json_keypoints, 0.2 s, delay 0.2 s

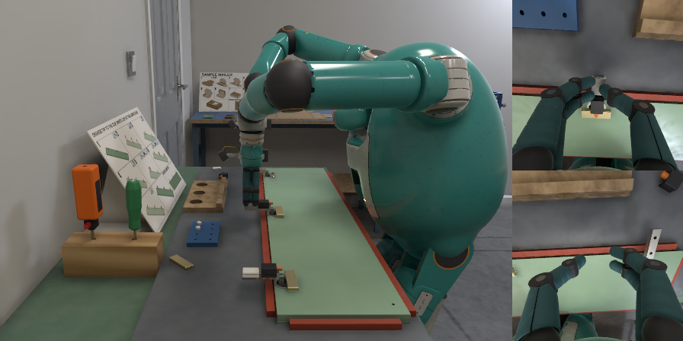R 398 -184 115, 1 -3 -100, 1 -100 3, 34, tips 0 -26 145, 12 25 147, -12 25 147. L 414 54 77, 2 1 -100, 1 -100 -1, 5, tips 0 11 144, 12 -11 146, -12 -11 145. Base. Camera 421 1135 461, -2 -96 -27, -100 2 1
{"right": {"points": [397.1, -180.2, 235.2, 397.8, -157.0, 114.4, 398.1, -211.0, 116.1], "thumb": [0.0, -26.0, 145.5], "index": [11.5, 25.1, 146.6], "middle": [-11.5, 25.1, 146.6]}, "left": {"points": [412.1, 53.3, 197.1, 414.2, 41.6, 77.0, 414.0, 66.4, 77.2], "thumb": [0.0, 10.6, 144.3], "index": [11.5, -11.2, 146.0], "middle": [-11.5, -11.5, 145.5]}, "base": [0.0, 0.0, 0.000]}

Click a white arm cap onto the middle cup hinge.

{"right": {"points": [398.4, -180.1, 235.8, 399.1, -156.8, 115.0, 399.4, -211.3, 116.7], "thumb": [0.0, -26.5, 145.4], "index": [11.5, 25.2, 146.5], "middle": [-11.5, 25.2, 146.5]}, "left": {"points": [413.9, 53.7, 199.2, 415.5, 44.6, 79.1, 415.3, 64.6, 79.3], "thumb": [0.0, -6.3, 135.6], "index": [11.5, 3.0, 140.0], "middle": [-11.5, 1.7, 139.7]}, "base": [0.0, 0.1, 0.000]}
